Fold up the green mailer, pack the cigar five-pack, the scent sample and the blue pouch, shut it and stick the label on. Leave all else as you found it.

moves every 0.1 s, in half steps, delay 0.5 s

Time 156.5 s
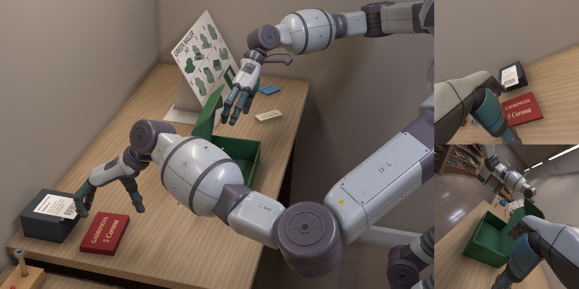C533 R517720639475595483461474412119t521486652i530629654m505630654e640674719 L436731535500600500600500502116t521511653i530374655m506373654e544683453

Re501558462
Re499560457
Re496560454
Re493560452
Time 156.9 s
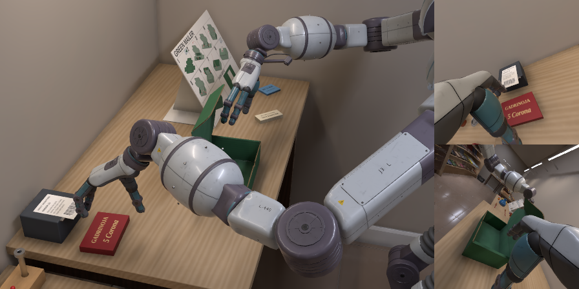C533 R517721639475595482460474412119t521486652i530629654m505630654e641686714 L436731535500600500600500502116t521511653i530374655m506373654e543683453

R498500499e490560448
Re488560443
R498498499e485556439
Re484554437
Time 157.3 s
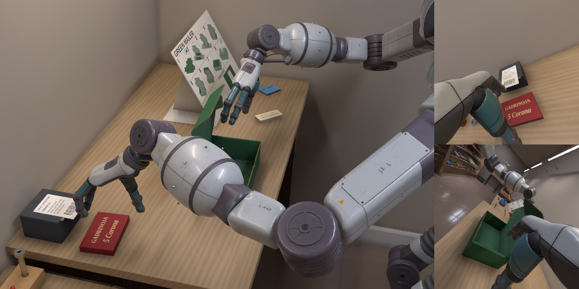C533 R517720639475595482461473412119t521486652i530629654m505630654e641699706 L436731535500600500600500502116t521511653i530374655m506373654e543683453

Re483550436
R500500500e486534455
Re493512483
hold
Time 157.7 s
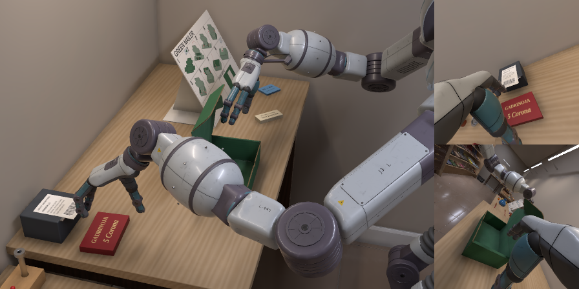C533 R517721639475595482461473412119t521486652i530629654m505630654e640712695 L436731535500600500600500502116t521511653i530374655m506373654e543683453

hold
hold
R514504518499526497500t500506501i500499500m500499500 L507530504500518500500
R529508536497554492500t500509502i500496501m500496500 L513560509500532500500
